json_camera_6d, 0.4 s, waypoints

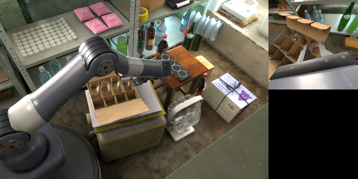R -41 -62 1022, -72 10 69, 43 -71 56, 37. Base. Camera 1298, 5 -60 -80
{"arm": {"position": [-0.041, -0.062, 1.022], "rotation": [-0.542, -0.697, -0.470, 0.431, -0.711, 0.556], "gripper": 0.037}, "base": [0.000, 0.000, 0.000]}

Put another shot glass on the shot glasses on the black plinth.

{"arm": {"position": [-0.039, -0.069, 1.009], "rotation": [-0.539, -0.700, -0.469, 0.435, -0.708, 0.556], "gripper": 0.033}, "base": [0.000, 0.000, 0.000]}
